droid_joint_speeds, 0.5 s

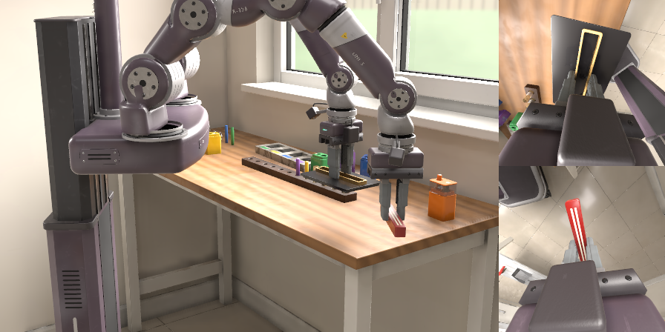R joints 11 39 27 72 1 42 -101, 519 -280 972, 0 1 -100, 100 -2 0, 19. L joints -20 34 28 84 0 34 -37, 464 43 967, 0 0 -100, -84 -54 0, 27. Torso joints 798. Base. Camera 250 -1457 1371, 0 97 -25, 100 0 -1

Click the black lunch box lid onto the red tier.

[0.00, 0.00, 0.00, 0.00, 0.00, 0.00, 0.00, 1.00, 0.00, 0.00, 0.00, 0.00, 0.00, 0.00, 0.00, 0.99, 0.000, -0.026, 0.135, 0.190]
